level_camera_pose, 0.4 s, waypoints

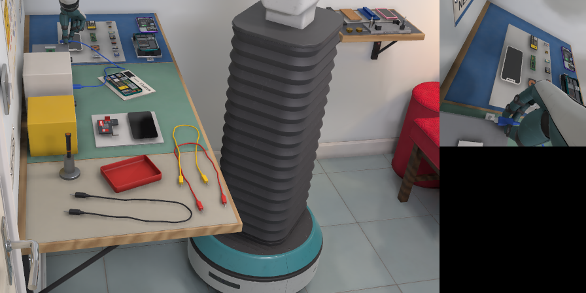R -456 907 1954, -10 97 -22, 6 22 97, 6, tips 12 35 124, 25 53 126, 5 58 125, -11 43 56, -22 42 51. Base. Camera 1020, 5 56 83, 100 -8 0
R386727739490597478506522597006t500500500i500500500m500500500r500500500l500500500 B500500500

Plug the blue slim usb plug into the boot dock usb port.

R397727741483597485497515599000t506525490i495486494m500490495l500500501
